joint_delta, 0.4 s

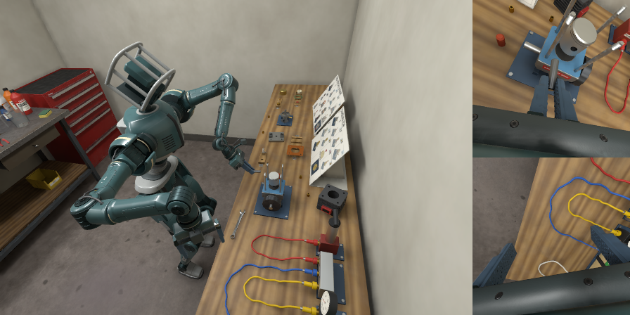R joints 124 75 -112 88 -84 95 -113, 452 -484 309, 12 -1 -99, 82 57 9, 110. L joints 114 6 -130 114 50 -64 -43, 488 20 172, 71 0 -71, 16 -97 16, 10. Torso joints 428. Base. Camera 719 -839 992, -26 73 -63, 96 26 -9

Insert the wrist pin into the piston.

R499501500501500499500500 L466467503429505514353497 T501 B500500500
